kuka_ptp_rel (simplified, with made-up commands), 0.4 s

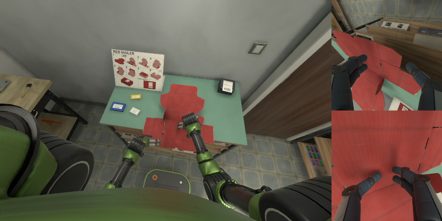R joints -23 2 85 -20 -83 -64, 478 -43 27, 17 40 -90, -9 92 39, 24, tips 0 -21 145, 12 20 147, -12 20 147. L joints -11 -31 110 -17 -58 -65, 344 142 38, 42 -49 -76, 13 86 -49, 86, tips 0 53 146, 12 -51 147, -12 -51 147. Torso joints 796. Base. Camera 92 14 935, 49 8 -87, 17 -99 0

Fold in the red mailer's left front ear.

R: GRIP(53.2)
L: PTP_REL {A1 -10.76, A2 1.60, A3 -2.10, A4 -3.69, A5 -3.14, A6 11.79}
L: GRIP(86.8)
